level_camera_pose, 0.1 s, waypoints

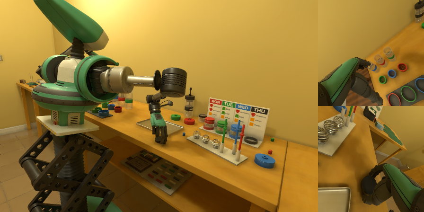R 26 391 807, 0 100 0, 35 0 -94, 62, tips 15 8 124, 24 86 126, 6 84 125, -10 40 66, -21 39 60. L -475 68 1320, 0 100 0, -65 0 -76, 96, tips 15 12 123, 21 -106 124, 4 -106 125, -13 -107 122, -28 -104 102. Base. Camera 408, 1 25 97, 100 -5 0
R507598452500600500535500406062t500500500i500500500m500500500r500500500l500500500 L381517580500600500435500424096t500500500i500500500m500500500r500500500l500500500 B500500500

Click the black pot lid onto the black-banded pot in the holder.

R507597452500600500535500406057t500502500i500498500m500496500l500500499
